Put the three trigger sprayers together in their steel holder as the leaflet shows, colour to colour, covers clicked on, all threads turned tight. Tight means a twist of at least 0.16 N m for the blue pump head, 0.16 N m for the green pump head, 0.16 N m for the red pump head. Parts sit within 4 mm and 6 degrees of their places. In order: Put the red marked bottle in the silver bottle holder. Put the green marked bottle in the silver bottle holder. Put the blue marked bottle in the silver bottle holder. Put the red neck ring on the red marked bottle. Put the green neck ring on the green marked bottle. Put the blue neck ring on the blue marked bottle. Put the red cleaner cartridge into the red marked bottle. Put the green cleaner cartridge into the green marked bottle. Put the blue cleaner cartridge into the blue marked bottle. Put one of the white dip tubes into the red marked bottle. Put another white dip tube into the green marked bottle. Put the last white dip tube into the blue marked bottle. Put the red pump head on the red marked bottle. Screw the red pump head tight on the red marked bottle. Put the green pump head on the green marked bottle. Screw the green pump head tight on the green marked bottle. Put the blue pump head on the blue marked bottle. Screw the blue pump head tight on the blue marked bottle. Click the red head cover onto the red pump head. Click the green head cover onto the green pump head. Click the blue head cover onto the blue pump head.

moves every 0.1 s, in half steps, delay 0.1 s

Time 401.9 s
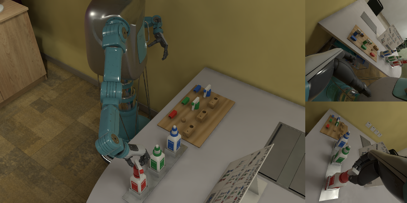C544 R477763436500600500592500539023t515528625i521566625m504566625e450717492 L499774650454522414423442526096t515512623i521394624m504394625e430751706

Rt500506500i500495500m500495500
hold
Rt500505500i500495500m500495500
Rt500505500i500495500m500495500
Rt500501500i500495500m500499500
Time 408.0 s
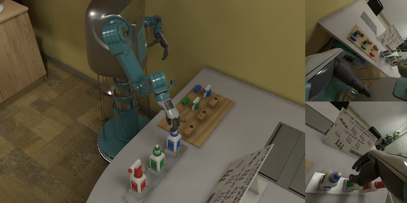C544 R516761488500600499551499414019t516531623i521564625m504567625e477760554 L499774650454522414423442526096t515512623i521394624m504394625e430751706

R556520595502484500500e447516501
R552524598502484500500e450512494
R547528599502484498500e454510487
R545530599500484498500e461506480
R545532599500484500500e473502474
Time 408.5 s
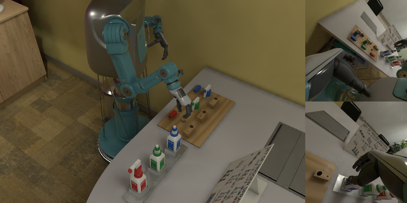C544 R530767514500600500563500422027t515526624i521568625m504568626e464764555 L499774650454522414423442526096t515512623i521394624m504394625e430751706

R543532600502484500500e486498469
R543532600502484500500e499494465
R543532599502484498500e513492466
R543532599502484498500e524490474
R543534599502484500500e531492496
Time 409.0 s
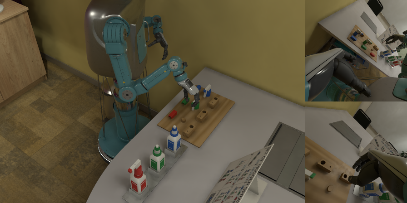C544 R542775540500600499573499432027t515526624i521568625m504568626e462764547 L499774650454522414423442526096t515512623i521394624m504394625e430751706

R543534599502484500500e540490502
R542540596502490500500e544490503
R538548585500494500500e540492514
R530554563e527494509
R517554538e514496501
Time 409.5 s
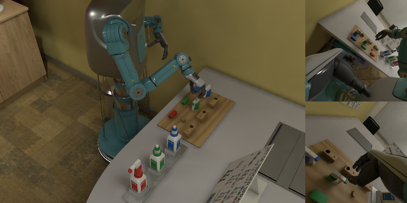C544 R553785566500600499580500441027t515526624i521568625m504568626e472761548 L499774650454522414423442526096t515512623i521394624m504394625e430751706

R507538516e506496493
R503518505502500498500e502496488
Re503494484
hold
hold
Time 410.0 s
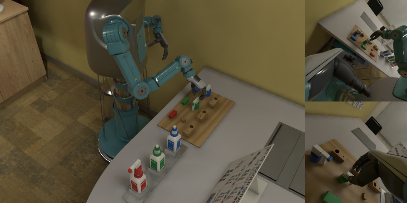C544 R556793571500600500581500441027t515526624i521568625m504568626e475760547 L499774650454522414423442526096t515512623i521394624m504394625e430751706

hold
hold
R498516498
R498534498
R498542500e495502497
R500538500
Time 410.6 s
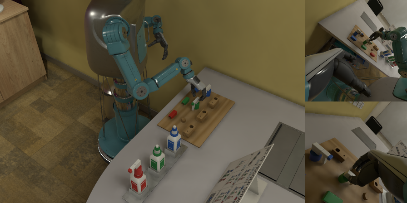C544 R556796571500600500581500441027t515526624i521568625m504568626e474760547 L499774650454522414423442526096t515512623i521394624m504394625e430751706

R500522498500500500500
R500508500
hold
Rt500502500i500497500m500496499
Rt500504500i500495500m500494499
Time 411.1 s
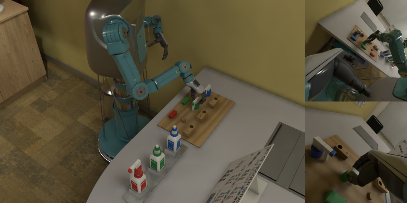C544 R556802571500600500581500441027t515526624i521568625m504568626e473760546 L499774650454522414423442526096t515512623i521394624m504394625e430751706

Rt500504500i500495500
Rt500504500i500495500m500496500
Rt500503500i500495500m500496500
Rt500503500i500495500m500496500
Rt500504500i500494500m500496500
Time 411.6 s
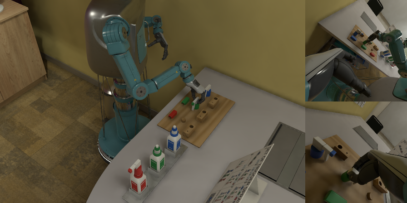C544 R556802571500600500581500441013t516531624i521560626m504560625e473760546 L499774650454522414423442526096t515512623i521394624m504394625e430751706

Rt499499500i500498500m500496500
Rt500502499i500498499m501500500
Rt500507498i500496498m500500499
Rt501511497i500494498m500499499
Rt501511497m500497499
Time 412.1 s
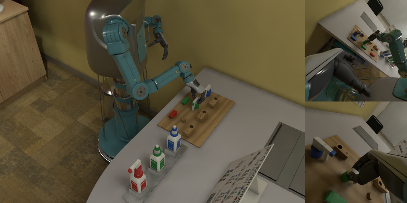C544 R556802571500600500581500441011t515532624i521557625m504559625e473760546 L499774650454522414423442526096t515512623i521394624m504394625e430751706

Ri499493498
hold
hold
R500490500
R500478500
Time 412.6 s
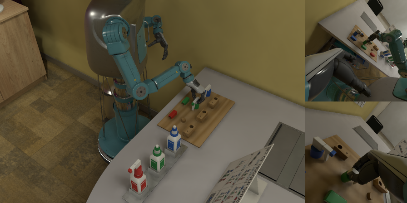C544 R556802571500600500581500441010t515533624i521557626m504558625e473760546 L499774650454522414423442526096t515512623i521394624m504394625e430751706

R500466500
R498456498
R493440484
R484428468
R472430447
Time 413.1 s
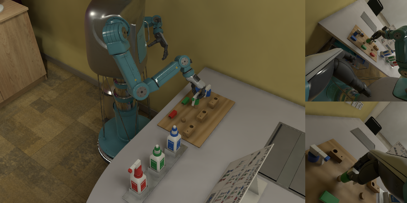C544 R554789569500600500581500441010t515533624i521557626m504558625e475760545 L499774650454522414423442526096t515512623i521394624m504394625e430751706

R461438429e479488441
R457446420e469484432
R456450416
R456452416
R456454416
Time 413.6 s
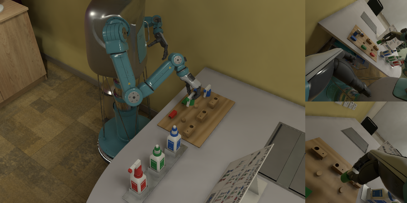C544 R544774549501600500581500441010t515533624i521557626m504558625e468756530 L499774650454522414423442526096t515512623i521394624m504394625e430751706

R456454416
R456452416
R456452416
R456454416
R456454416e443456450
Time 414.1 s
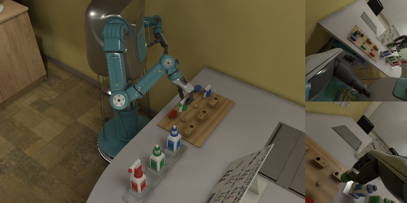C544 R532761527500600500581500441010t515533624i521557626m504558625e455749515 L499774650454522414423442526096t515512623i521394624m504394625e430751706

R454452415e443458458
R454452415500498500500
R454456413
R455464411
R453470409
